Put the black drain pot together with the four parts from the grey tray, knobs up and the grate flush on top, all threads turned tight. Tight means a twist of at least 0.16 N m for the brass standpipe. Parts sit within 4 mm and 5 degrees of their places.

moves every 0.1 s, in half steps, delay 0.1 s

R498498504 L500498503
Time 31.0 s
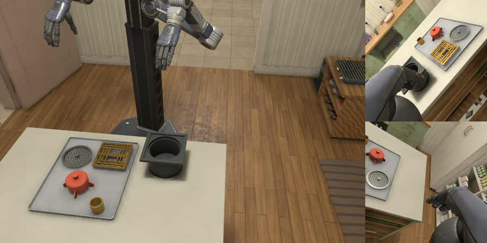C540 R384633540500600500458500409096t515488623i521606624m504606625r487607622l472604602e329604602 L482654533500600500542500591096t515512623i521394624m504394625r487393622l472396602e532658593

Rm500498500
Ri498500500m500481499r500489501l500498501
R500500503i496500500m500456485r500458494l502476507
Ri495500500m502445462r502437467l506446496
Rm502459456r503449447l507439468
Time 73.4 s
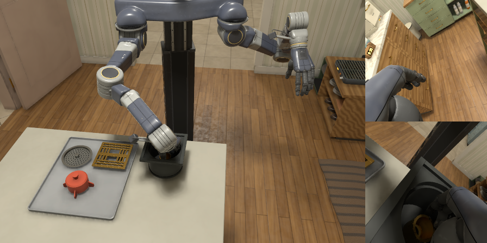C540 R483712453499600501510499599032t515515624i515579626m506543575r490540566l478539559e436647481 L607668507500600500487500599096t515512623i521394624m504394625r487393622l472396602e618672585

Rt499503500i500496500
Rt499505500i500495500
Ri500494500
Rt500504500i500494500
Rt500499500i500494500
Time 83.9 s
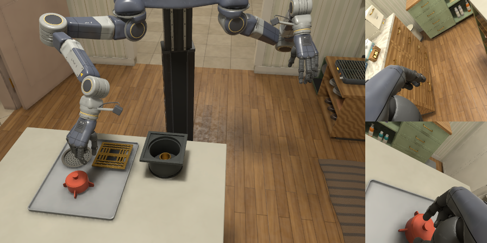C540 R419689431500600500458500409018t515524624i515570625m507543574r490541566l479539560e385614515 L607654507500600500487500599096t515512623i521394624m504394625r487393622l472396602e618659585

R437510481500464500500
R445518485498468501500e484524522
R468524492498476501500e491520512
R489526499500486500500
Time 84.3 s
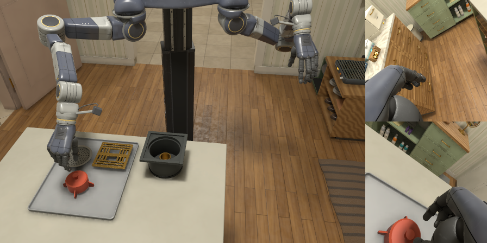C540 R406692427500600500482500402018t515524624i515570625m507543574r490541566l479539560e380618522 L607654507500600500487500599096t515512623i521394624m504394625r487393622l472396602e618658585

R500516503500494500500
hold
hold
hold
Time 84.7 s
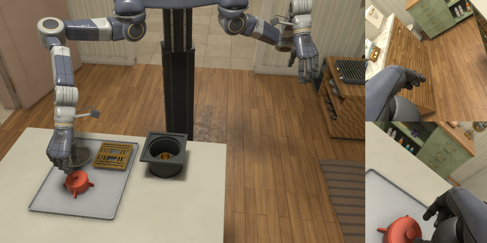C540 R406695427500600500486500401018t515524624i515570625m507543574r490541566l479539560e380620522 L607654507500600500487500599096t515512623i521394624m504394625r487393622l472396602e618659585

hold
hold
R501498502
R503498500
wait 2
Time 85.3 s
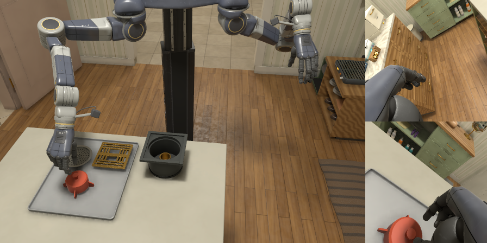C540 R406695426500600500486500401018t515524624i515570625m507543574r490541566l479539560e380620522 L607654507500600500487500599096t515512623i521394624m504394625r487393622l472396602e618659585

hold
R500506503
R498516504
R498528504
R498536501
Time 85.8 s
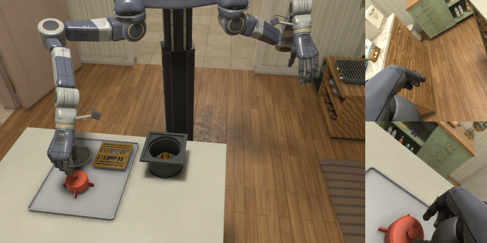C540 R406698427500600500486500401018t515524624i515570625m507543574r490541566l479539560e380621522 L607654507500600500487500599096t515512623i521394624m504394625r487393622l472396602e618659585

R498534501
R500528503e502514493
R500520503e504508492
R500516503e502508496
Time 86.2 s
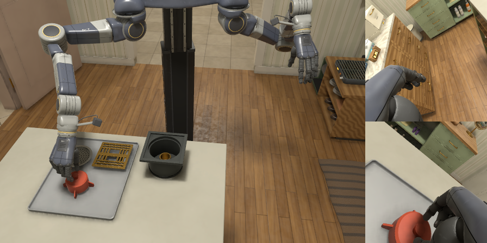C540 R406705427500600500486500401018t515524624i515570625m507543574r490541566l479539560e380626521 L607654507500600500487500599096t515512623i521394624m504394625r487393622l472396602e618658585

hold
R500500500
hold
hold
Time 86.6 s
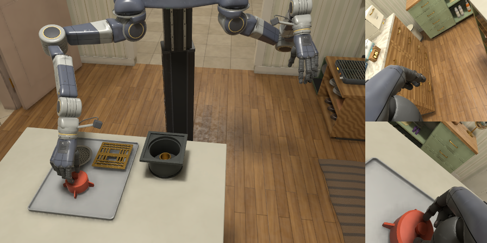C540 R406706426500600500486500401018t515524624i515570625m507543574r490541566l479539560e380627521 L607654507500600500487500599096t515512623i521394624m504394625r487393622l472396602e618659585

Rt500505500i500496500
Ri500495500
Rt500505500i500495500
R500500503t500504500i500495500
Rt500504500i500495500
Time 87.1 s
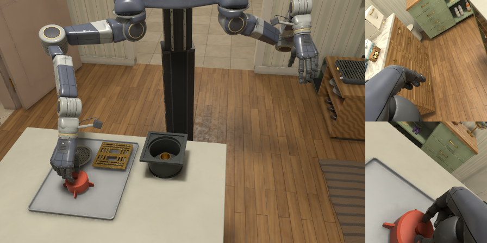C540 R406706426500600500486500401011t515528624i515566625m507543574r490541566l479539560e380627521 L607654507500600500487500599096t515512623i521394624m504394625r487393622l472396602e618659585

Rt500504500i500495500
Rt500500499i500498500
Rt500505498i501495498m500500499r500500499l500500499
Rt501510497i502490497m500500497r500500497l501500497
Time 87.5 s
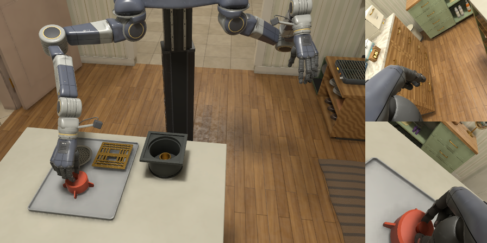C540 R406707427500600500486500401008t515530625i515563626m507543574r490541566l479539560e380627521 L607654507500600500487500599096t515512623i521394624m504394625r487393622l472396602e618659585

Rt501513497i502488496
R500496503m500500497r500500497
R500484503m500500497r500500497l501500497
R501466502i502488496m500500497
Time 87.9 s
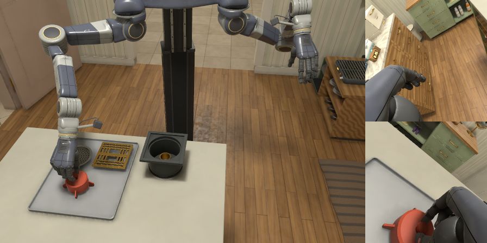C540 R406707427500600500486500401006t515532624i516561625m507543571r490540563l479539557e380627521 L607654507500600500487500599096t515512623i521394624m504394625r487393622l472396602e618659585

R504438502t502512496m500500497r500500497
R512416506500498500500m500500497r500500497l500500498e501448507
R531412514e503440508
R557420521m500500497r500501497l500500498e507448502
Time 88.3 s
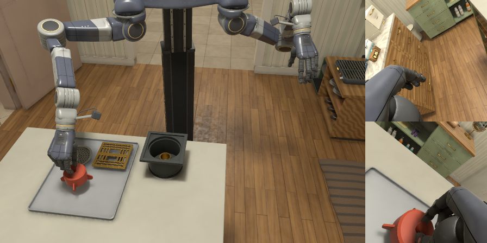C540 R407695427500600500487500401006t515532624i516561625m507544568r490540560l479539554e380620523 L607654507500600500487500599096t515512623i521394624m504394625r487393622l472396602e618659585

R579442527
R593462532500498500500m500500497l500501499e509492485
R597474533e508506481
R598476535m500501498r499501499l500501499e512520470
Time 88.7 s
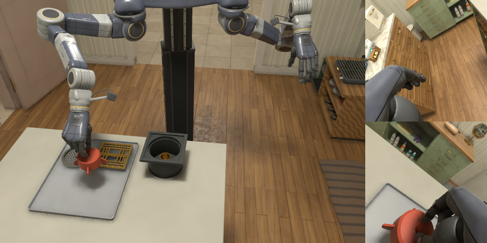C540 R423681432500600499488499401006t515532624i516561625m507544565r491541557l479540552e381612522 L607654507500600500487500599096t515512623i521394624m504394625r487393622l472396602e618659585

R598476535e517512464
R598478535500498500500e522512457
R597478533m500501500r500501499l500501499e529516449
R598478535e538504445
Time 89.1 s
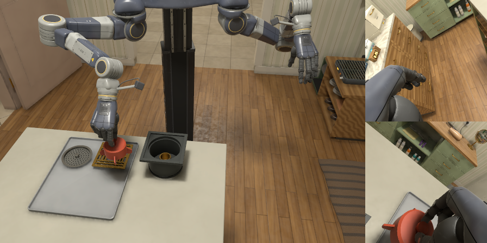C540 R444676440500600499488499401006t515532624i516561625m507545563r490542556l479541552e385615515 L607654507500600500487500599096t515512623i521394624m504394625r487393622l472396602e618658585

R598478535502498499500e550486444
R597478533e557480443
R595480535
R589486532
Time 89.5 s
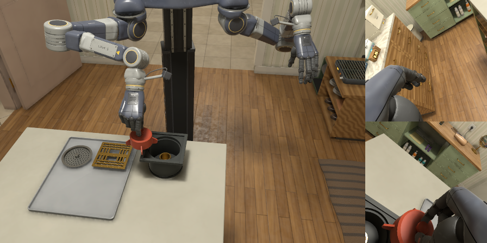C540 R466672447500600499489499401006t515532624i516561625m507545563r490542556l478541551e395613503 L607654507500600500487500599096t515512623i521394624m504394625r487393622l472396602e618659585

R568512526500498500500
R546536517e541512468
R523542510
R505534504
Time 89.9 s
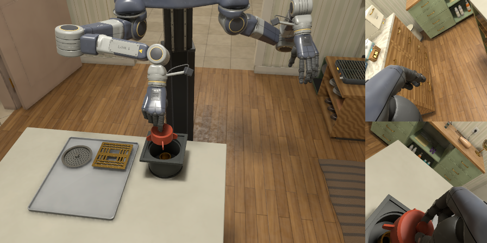C540 R482674452499600499490499400006t515532624i516561625m507545563r490542556l478541551e407614493 L607654507500600500487500599096t515512623i521394624m504394625r487393622l472396602e618659585

R497518502
hold
hold
hold
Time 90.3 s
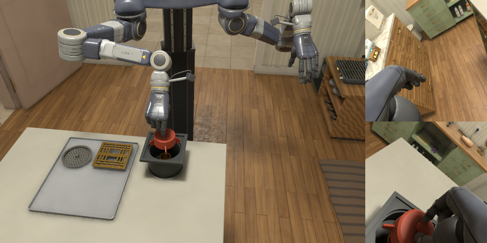C540 R483679452500600500490500400006t515532624i516561625m507545563r490542556l478541551e408616492 L607654507500600500487500599096t515512623i521394624m504394625r487393622l472396602e618659585

hold
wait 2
R496500501
hold
hold
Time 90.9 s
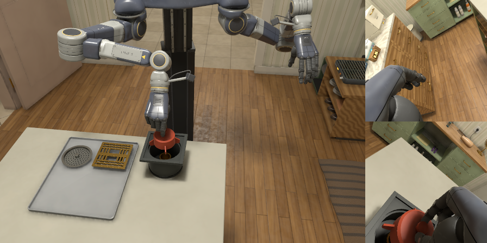C540 R482679452500600500490500400006t515532624i516561625m507545563r490542556l478541551e408616492 L607654507500600500487500599096t515512623i521394624m504394625r487393622l472396602e618659585

hold
R497506502499500498500
R497514502500500497500
R497524502
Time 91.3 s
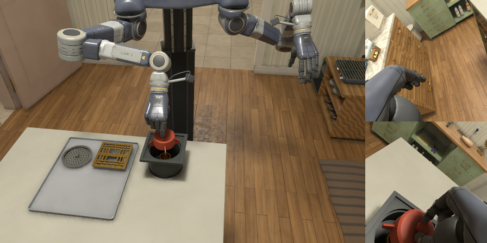C540 R482680452500600499490499400006t515532624i516561625m507545563r490542556l478541551e407617492 L607654507500600500487500599096t515512623i521394624m504394625r487393622l472396602e618659585

R498528501500500497500
R498530501e499514498
R497530502
R498530501
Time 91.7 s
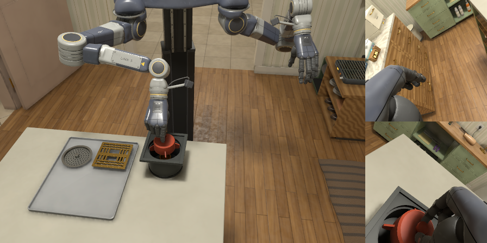C540 R482687452502600500490500400006t515532624i516561625m507545563r490542556l478541551e407621492 L607654507500600500487500599096t515512623i521394624m504394625r487393622l472396602e618659585

R498532501
R498536501
R500536503t503512497r500501500e500518497
R498536504e505518496
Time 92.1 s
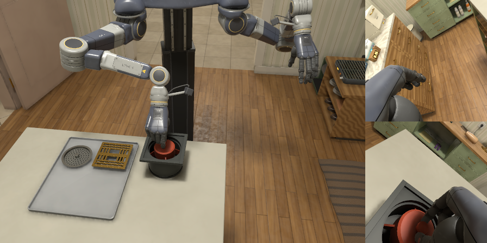C540 R482694452502600500490500400006t515532624i516561625m507545563r490543556l478541551e407625491 L607654507500600500487500599096t515512623i521394624m504394625r487393622l472396602e618659585

R497536502e503520498 Le500500500
R498534501e503516498
R498528501
R498520501
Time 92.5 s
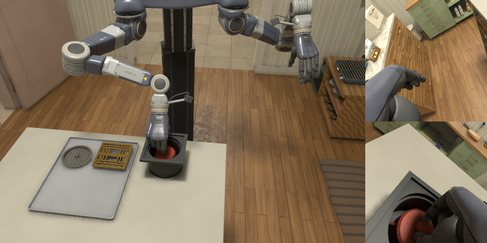C540 R482702452502600500490500400007t517532624i516561625m507545563r490543556l478541551e408629491 L607654507500600500487500599096t515512623i521394624m504394625r487393622l472396602e618658585

R498514501
R500510503
R500506503
R497502502
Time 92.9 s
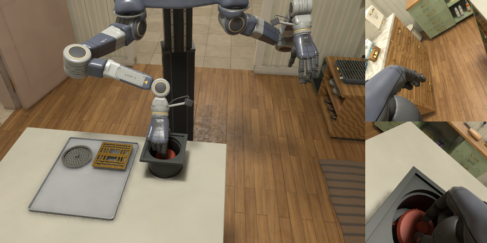C540 R482705452502600500490500400006t517532624i516561625m507545563r490543556l478541551e409631491 L607654507500600500487500599096t515512623i521394624m504394625r487393622l472396602e618658585

hold
Rt500512496
R498502501
Rt500509497i501491497
R498500501t500503499i500497499
